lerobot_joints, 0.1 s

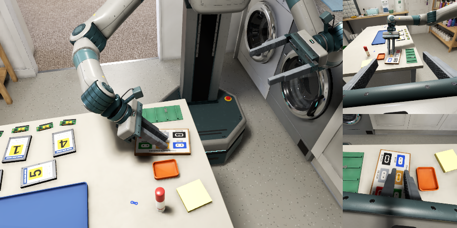R joints 53 47 -46 73 -79 82 -70, 684 -310 37, 6 65 -75, 99 -10 -1, 21. L joints 39 22 -19 112 -90 77 -29, 579 8 232, 7 -95 -31, -100 -9 4, 128. Torso joints 660. Camera 1232 -356 736, -69 9 -72, 12 99 1
{"right_j1.pos": 53.5, "right_j2.pos": 47.1, "right_j3.pos": -45.9, "right_j4.pos": 73.3, "right_j5.pos": -79.2, "right_j6.pos": 81.9, "right_j7.pos": -69.6, "right_grip.pos": 17, "left_j1.pos": 39.1, "left_j2.pos": 21.7, "left_j3.pos": -19.3, "left_j4.pos": 111.7, "left_j5.pos": -89.6, "left_j6.pos": 77.5, "left_j7.pos": -28.6, "left_grip.pos": 100, "t1.pos": 660.1}

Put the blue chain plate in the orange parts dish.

{"right_j1.pos": 55.1, "right_j2.pos": 47.2, "right_j3.pos": -45.2, "right_j4.pos": 71.3, "right_j5.pos": -80.5, "right_j6.pos": 79.3, "right_j7.pos": -64.6, "right_grip.pos": 17, "left_j1.pos": 39.1, "left_j2.pos": 21.7, "left_j3.pos": -19.3, "left_j4.pos": 111.7, "left_j5.pos": -89.6, "left_j6.pos": 77.5, "left_j7.pos": -28.6, "left_grip.pos": 100, "t1.pos": 660.1}
